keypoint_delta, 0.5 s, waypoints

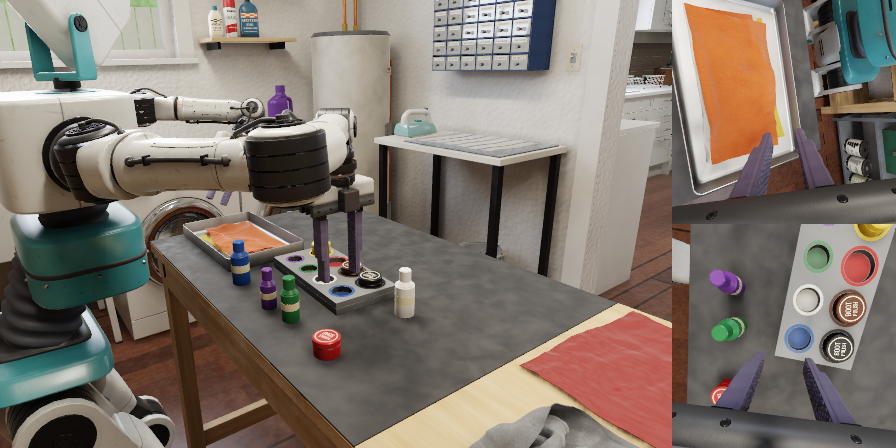R -3 363 829, 0 100 1, 82 -1 57, 56. L -325 341 1277, -37 83 -43, -68 -55 -48, 32. Base. Camera 448, -1 31 95, 100 3 0

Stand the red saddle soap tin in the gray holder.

R481524374500500498500500498 L500499500500501500500501500 B500500500
